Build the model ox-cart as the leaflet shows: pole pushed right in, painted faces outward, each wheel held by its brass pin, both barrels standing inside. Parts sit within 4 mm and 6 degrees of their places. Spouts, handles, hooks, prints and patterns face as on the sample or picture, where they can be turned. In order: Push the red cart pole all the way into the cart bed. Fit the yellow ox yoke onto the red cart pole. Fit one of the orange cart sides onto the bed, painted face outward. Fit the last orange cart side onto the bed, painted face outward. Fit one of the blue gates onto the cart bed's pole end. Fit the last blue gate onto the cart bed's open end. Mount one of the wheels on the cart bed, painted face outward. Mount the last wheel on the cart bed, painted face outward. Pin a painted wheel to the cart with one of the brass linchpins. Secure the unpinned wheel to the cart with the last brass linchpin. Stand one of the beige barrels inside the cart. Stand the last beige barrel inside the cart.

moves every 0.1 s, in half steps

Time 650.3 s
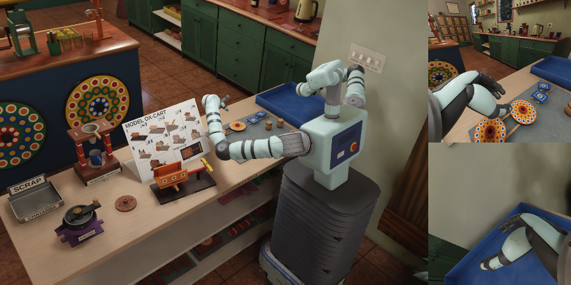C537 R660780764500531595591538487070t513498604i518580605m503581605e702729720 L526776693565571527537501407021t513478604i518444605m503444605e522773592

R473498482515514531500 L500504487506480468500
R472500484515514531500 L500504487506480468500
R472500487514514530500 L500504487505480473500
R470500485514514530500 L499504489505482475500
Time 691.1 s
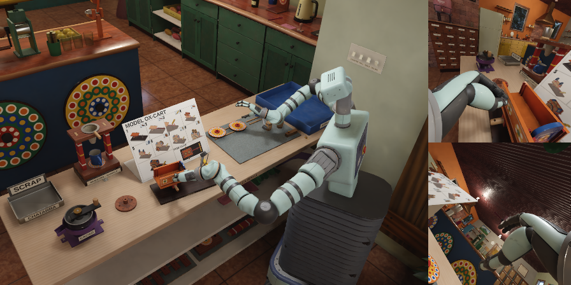C537 R547783699416545531454411505072t513497604i518581605m504581605e652751718 L468786565452557567581500558000t512464604i517458605m503457604e558767494

hold
hold
L502500504
L499502507i499503499
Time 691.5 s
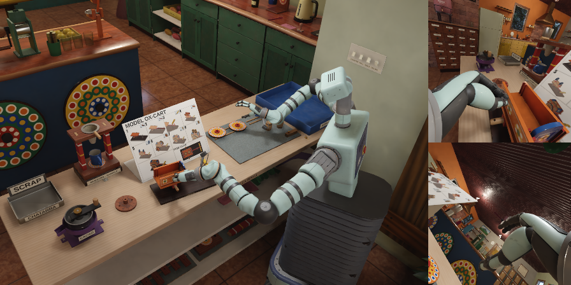C537 R547783699416545531454411504072t513497604i518581605m504581605e652751718 L468786565452557567581500558000t512464604i518458606m503456604e557767495

L498502509t501496499
L497502510i500503499
L497502510
L497504510
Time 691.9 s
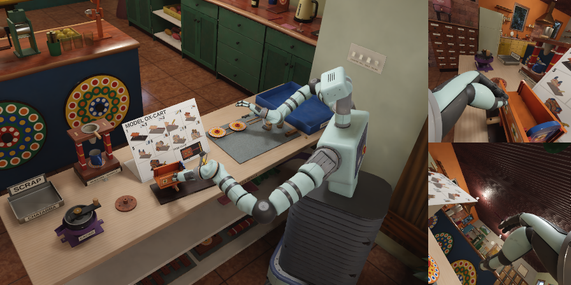C537 R547783699416545531454411505072t513497604i518581605m504581605e652751718 L466788568452557567581500558000t512464605i518458606m503456604e556769497

L498502509m500501500
L499500504t501497498
L500498503i499502499
Lt501493497i499505498m500502499
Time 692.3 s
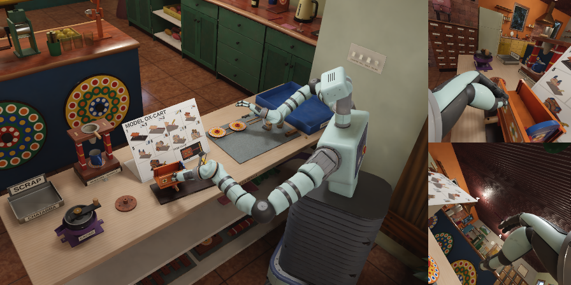C537 R547783699416545531454411504072t513497604i518581605m504581605e652751718 L466789569452557567581500558000t512465604i518458605m503457604e556770498

Lt502486495i499509496m500504499
Lt502487496i499507497m500503499
R503496500t499501500m500499500 L503496500t503485495i498508497m500503499
R506490500496504499500 L508492494t503487495i498506497
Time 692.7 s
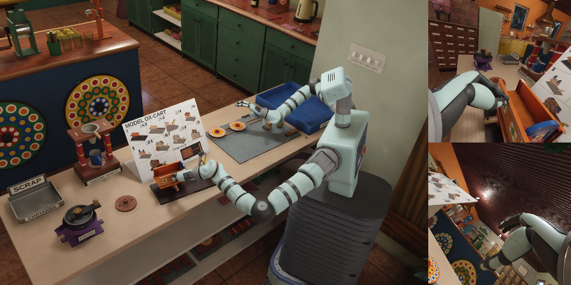C537 R547783699416545531454411505071t513497604i518581605m504581605e652751718 L466789569452557567581500558000t510463604i518461604m503458605e556770498

R511482499493512496500 L512486486t504488496i499505498
R520478501487520494500 L510476485t505483493i499510495m501505497
R528476508482524493500 L508470488t505478489i498514493m501507496
R530482518479526490500e506490502 L506468492t504482492i498513494m501506497
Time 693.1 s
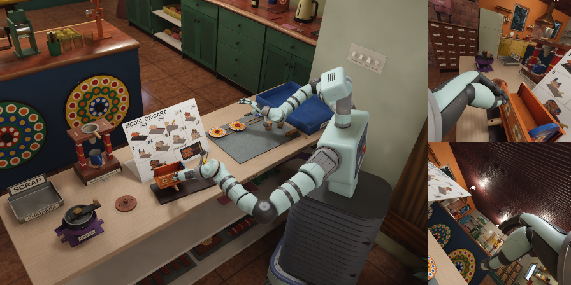C537 R550780700422550536452414517070t512498604i518581605m504580605e654750718 L467785567452557567581500558000t510461603i518460605m503457605e557767495

R528490526479528490500e503490503 L504468495t504485493i498510495m501506497
R527496531479530490500 L504476498t502494498i500503499m500502499
R527500531479530490500 L504484498t501503501i500497501m500500501
R525504532479528490500 Li499497501m499500500
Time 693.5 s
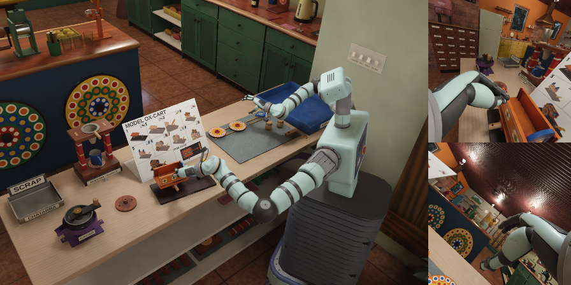C537 R557779707436564543453423544070t512498604i518581605m504580605e655749719 L468780566452557567581500558000t511460603i520460605m503456606e557764494

R524504534479528490500
R522506532479530490500
R521508534481530489500e491498498 Lt501500499
R521508534479528490500e491494498
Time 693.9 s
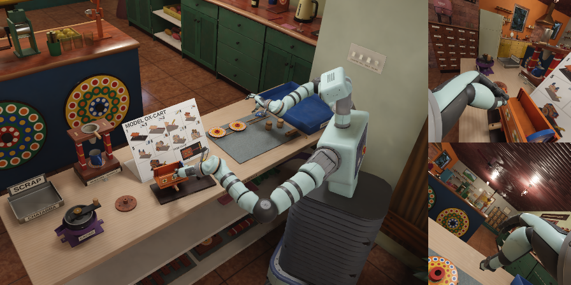C537 R562782714451575545459435565070t512498604i518581605m504580605e655749719 L468780565452557567581500558000t510463604i519459605m502456605e557764494

R521510534479528490500 Lt501499499m501501500
R521512534481528489500 Lt501498499i501500500m501502500
R521510537479530490500 Lt501497499i501500500
R521512537479530490500 Lm500502499
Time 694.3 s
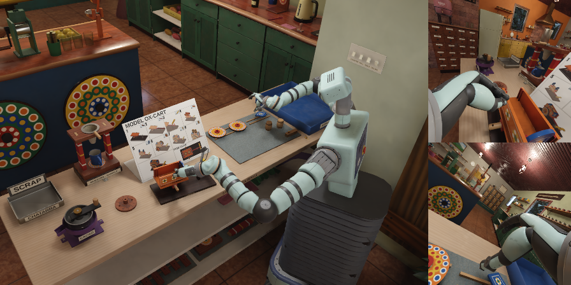C537 R566785721465584541469448580070t512498604i518581605m504580605e655749719 L468780565452557567581500558000t510463603i519460605m503457606e557764494

R520514535479528490500
R520514535479528490500 Li499500500
R521514537479528490500
R521514537479528490500
